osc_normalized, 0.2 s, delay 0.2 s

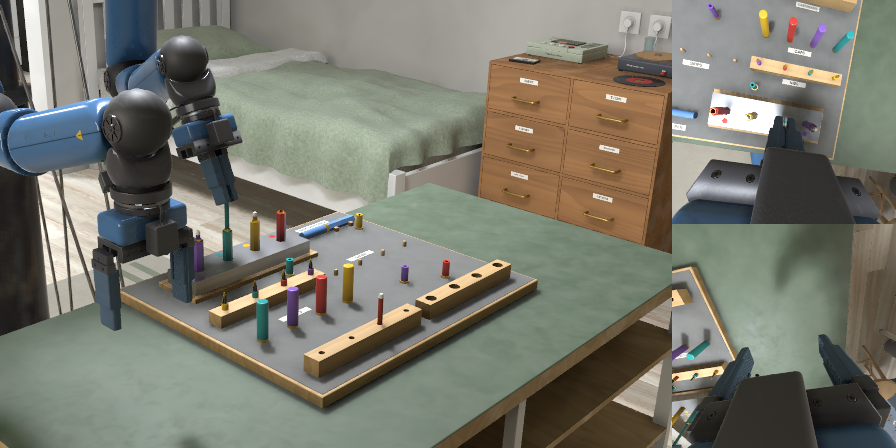R 611 -187 976, 0 0 -100, 0 -100 0, 94. L 387 131 979, 43 0 -91, 0 -100 0, 6. Base. Camera 1453 -784 1474, -63 69 -36, 73 68 3

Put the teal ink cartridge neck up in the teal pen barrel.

[0.000, 0.000, 0.000, 0.000, 0.000, 0.000, -1.00, 0.000, 0.001, -0.089, 0.000, 0.000, 0.000, 1.00, 0.000, 0.000, 0.000]
